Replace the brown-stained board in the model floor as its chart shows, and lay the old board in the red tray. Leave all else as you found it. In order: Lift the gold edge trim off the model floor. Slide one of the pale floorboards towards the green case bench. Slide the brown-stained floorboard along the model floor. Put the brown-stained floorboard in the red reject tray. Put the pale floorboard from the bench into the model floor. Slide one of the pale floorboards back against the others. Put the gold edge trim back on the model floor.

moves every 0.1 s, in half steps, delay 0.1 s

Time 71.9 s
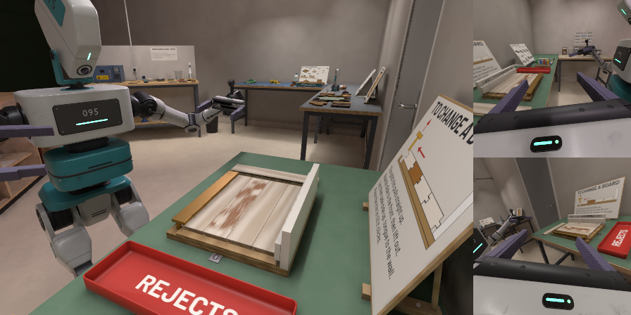C521 R394548388591507541536538415128e286596386 L480549489469507405406487530128e440580581

hold
B505500502
B517500507
B532500513
B545501518
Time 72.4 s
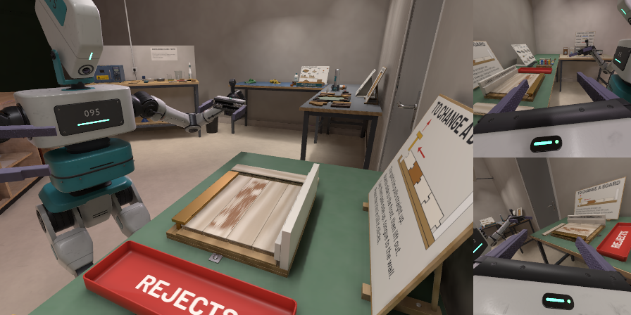C521 R401548384590507543538538416128e294596380 L485549487471507405405487528128e444580578

B552501521
B552501522
B546501520
B535501515
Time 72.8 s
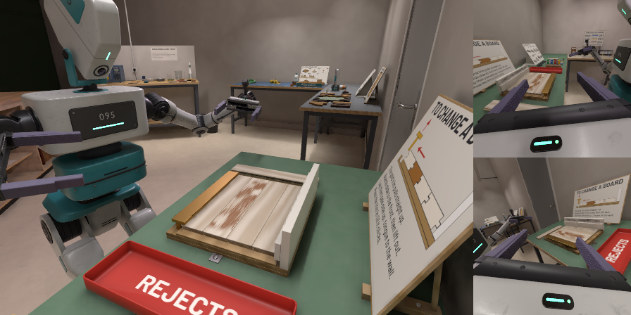C521 R425548373587507549543538418128e318596362 L502549481477507403403486522128e454580569

B521500509
hold
hold
hold
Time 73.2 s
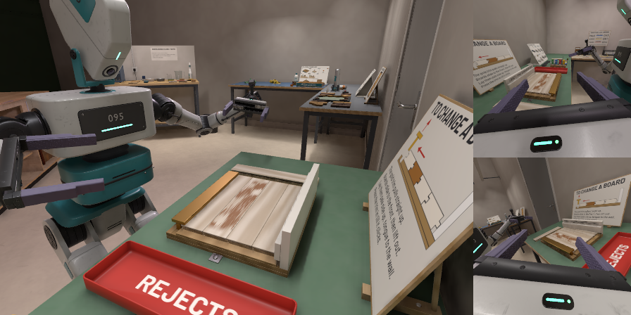C521 R431548371586507551545538419128e324596357 L505549480478507403403487521128e457580567

hold
hold
hold
L494510478498500500496
L485522453496500500488
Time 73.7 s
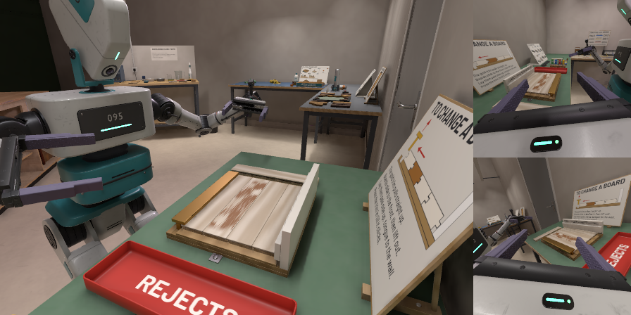C521 R431548371586507550545538419128e324596358 L505549479479507403403487520128e457580567

L479532428496500500500
L476540414494500500483
L472544406492500497500
L472544406494500498492e505516486
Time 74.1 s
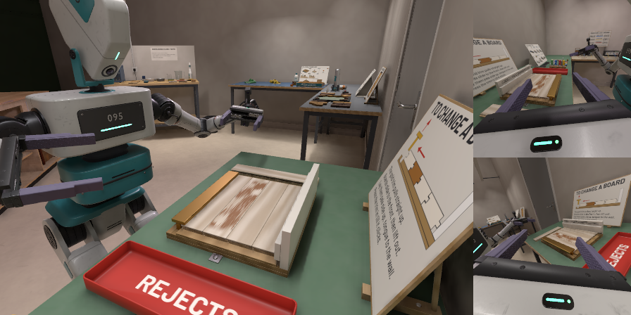C521 R431548371586507550544538419128e324596358 L500557463478503402403488521108e456585564

L472542406494498500500e513512483
L472542408496500498493
L474538416504502494500
L477532424515506491494
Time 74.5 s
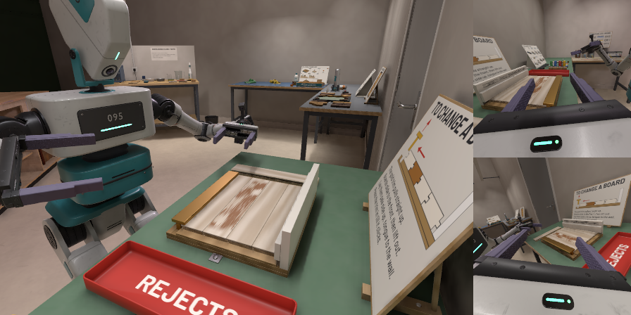C521 R431548371586507550544538419128e324596358 L494567442477500403403490523093e462587560

L478528434525508488500
L482524443531510484494
L483522449533510484500e569460459
L483522449533510484494e562488438
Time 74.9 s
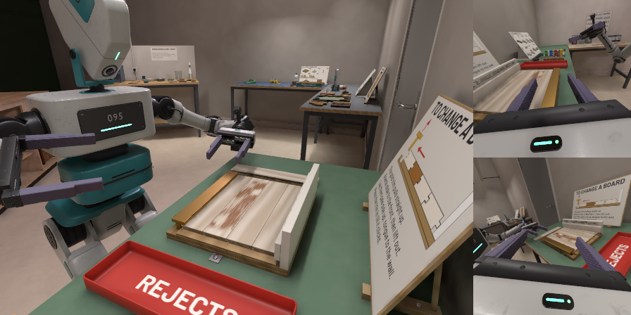C521 R431548371586507550544538419128e324596358 L489572427471521407404495529081e477577554

L484522447533510484500e563494424
L486522447535510482495
L485520449535510482500
L485518451531510484496
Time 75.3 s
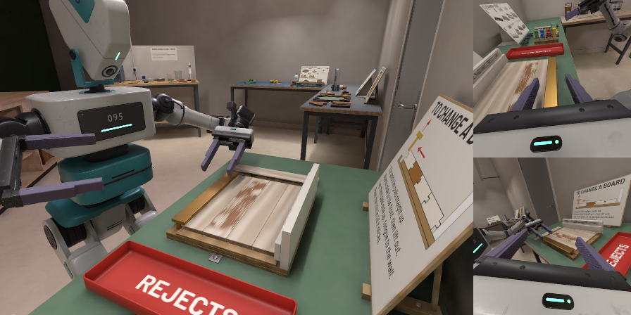C521 R431548371586507550544538419128e324596357 L485577415468547418407499536070e490575534

L489516461525508488500
L492512471519506489500
L495506486510502495500
hold
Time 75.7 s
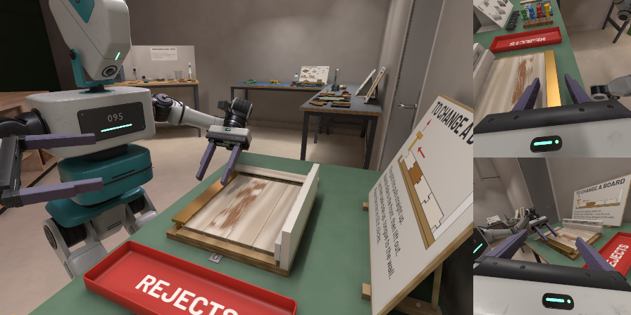C521 R431548371586507550544538419128e324596357 L482580408468564430409500542066e496573521

L500498500500500500500
hold
L500500498500500500497
L500508498
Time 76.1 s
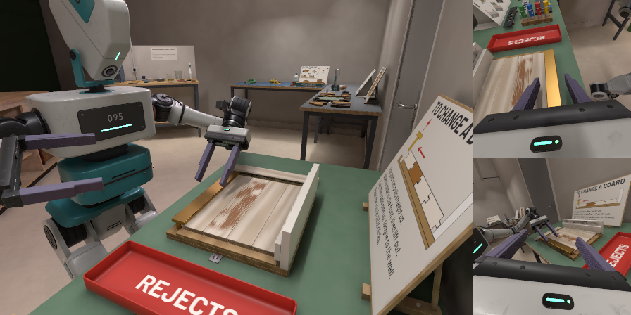C521 R431548371586507550544538419128e324596357 L482580407468564430409500541066e496573520

L500514496500500500490
L498520494
L499524492500500500496
L498522494
